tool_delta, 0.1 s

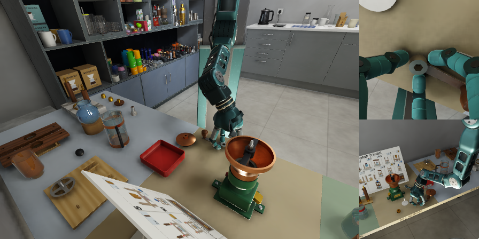R 151 433 460, 0 100 0, -82 0 57, 29, tips 0 -24 151, 19 11 151, -20 12 151. Base. Camera 447, -2 56 83, 100 3 0

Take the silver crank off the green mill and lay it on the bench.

R499501497500500500513t500497502i508505502m493504502 B500500500
